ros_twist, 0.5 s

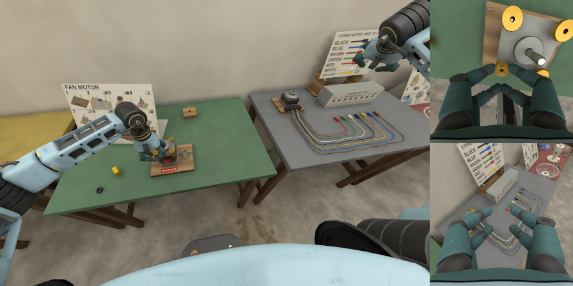R 524 -609 1239, 47 -67 -57, -82 -58 0, 28, tips 18 -22 131, 19 22 131, -19 22 131, -19 -23 131. L 484 173 938, 0 0 -100, 18 -98 0, 18, tips 19 17 129, 19 -16 129, -19 -5 125, -19 5 125. Base. Camera 128 -15 1445, 60 -10 -79, -17 -99 0

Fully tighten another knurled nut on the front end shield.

right_twist: {linear: {x: 0.000, y: 0.000, z: 0.000}, angular: {x: 0.00, y: 0.00, z: 0.00}}
right_gripper: {position: 0.028}
right_thumb: {thumb_x: 0.000, thumb_y: 0.000, thumb_z: 0.000}
right_index: {index_x: 0.000, index_y: 0.000, index_z: 0.000}
right_middle: {middle_x: 0.000, middle_y: 0.000, middle_z: 0.000}
right_ring: {ring_x: 0.000, ring_y: 0.000, ring_z: 0.000}
left_twist: {linear: {x: -0.001, y: 0.007, z: 0.000}, angular: {x: 0.00, y: -0.01, z: -0.43}}
left_gripper: {position: 0.003}
left_thumb: {thumb_x: 0.000, thumb_y: -0.005, thumb_z: -0.001}
left_index: {index_x: 0.000, index_y: 0.006, index_z: -0.003}
left_middle: {middle_x: 0.000, middle_y: 0.002, middle_z: 0.000}
left_ring: {ring_x: 0.000, ring_y: -0.004, ring_z: 0.001}
cmd_vel: {linear: {x: 0.000, y: 0.000}, angular: {z: 0.000}}
